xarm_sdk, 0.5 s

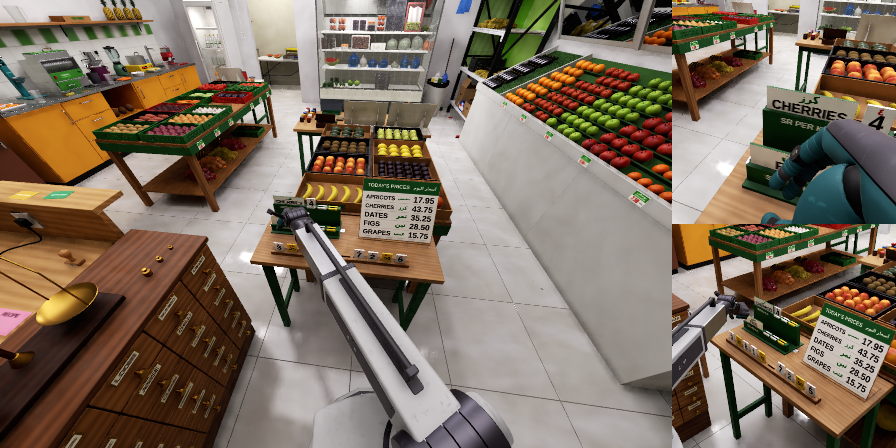R 753 435 156, 7 56 -83, 99 -11 1, 20, tips 15 30 122, 24 65 123, 7 65 122, -8 32 78, -18 32 70. Base. Camera 37 174 838, 73 1 -68, 2 -100 0
arm.set_servo_cartesian([752.6, 434.9, 156.1, 179.4, -34.3, 84.2])
arm.set_gripper_position(178)
arm.move_thumb(14.9, 30.3, 121.7)
arm.move_index(23.7, 64.6, 122.6)
arm.move_middle(6.6, 65.0, 122.5)
arm.move_ring(-8.5, 31.6, 78.4)
arm.move_little(-18.2, 32.3, 70.4)
base.move(0.0, 0.0, 0.0)

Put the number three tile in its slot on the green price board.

arm.set_servo_cartesian([723.4, 450.4, 101.4, 180.0, -34.7, 84.3])
arm.set_gripper_position(181)
arm.move_thumb(15.0, 29.8, 121.5)
arm.move_middle(6.6, 65.0, 122.3)
arm.move_ring(-8.2, 30.9, 77.6)
arm.move_little(-18.0, 32.6, 70.9)
base.move(-0.1, 0.0, 0.0)
